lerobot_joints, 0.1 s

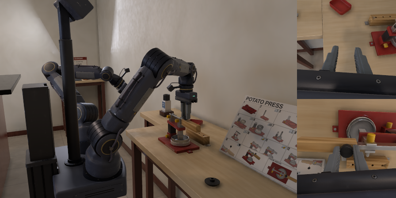R joints -6 34 27 80 -32 81 32, 493 -86 174, 0 1 -100, -12 99 1, 24. L joints -51 -36 -37 132 -57 39 -157, 384 267 218, 75 -16 -64, -21 -98 0, 31. Torso joints 521. Base. Camera -160 -1110 500, 40 90 -20, 91 -41 -2
{"right_j1.pos": -6.0, "right_j2.pos": 33.9, "right_j3.pos": 26.6, "right_j4.pos": 79.8, "right_j5.pos": -32.0, "right_j6.pos": 81.3, "right_j7.pos": 31.5, "right_grip.pos": 22, "left_j1.pos": -51.2, "left_j2.pos": -35.7, "left_j3.pos": -37.1, "left_j4.pos": 132.1, "left_j5.pos": -57.0, "left_j6.pos": 39.2, "left_j7.pos": -156.7, "left_grip.pos": 29, "t1.pos": 520.8, "forward.pos": 0.0, "left.pos": 0.0, "turn_left.pos": 0.0}

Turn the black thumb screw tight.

{"right_j1.pos": -10.0, "right_j2.pos": 33.0, "right_j3.pos": 20.4, "right_j4.pos": 79.9, "right_j5.pos": -29.0, "right_j6.pos": 79.9, "right_j7.pos": 57.0, "right_grip.pos": 0, "left_j1.pos": -51.2, "left_j2.pos": -35.8, "left_j3.pos": -37.1, "left_j4.pos": 132.1, "left_j5.pos": -57.0, "left_j6.pos": 39.2, "left_j7.pos": -156.7, "left_grip.pos": 29, "t1.pos": 520.7, "forward.pos": 0.0, "left.pos": -0.2, "turn_left.pos": 0.0}
